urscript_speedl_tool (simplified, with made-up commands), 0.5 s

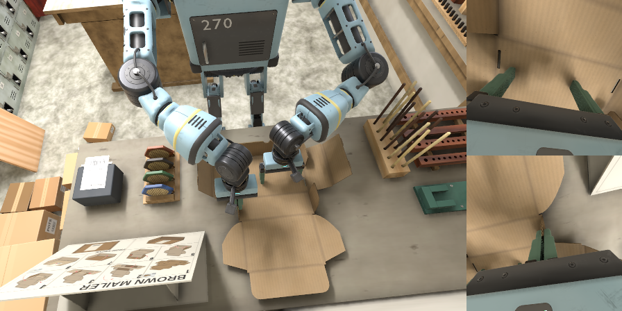R -14 777 239, 2 98 -21, -99 0 -11, 3. L 125 824 346, 2 99 -15, -99 0 -11, 106. Base. Camera 840, -3 89 46, 100 4 0

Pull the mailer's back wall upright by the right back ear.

right: speedl(in_tool([-0.097, 0.000, -0.016, 0.00, 0.18, 0.00]), a=5)
right: rq_move(255)
left: speedl(in_tool([0.000, 0.000, 0.000, 0.00, 0.00, 0.00]), a=5)
left: rq_move(9)
set_base([0.000, 0.000, 0.000])
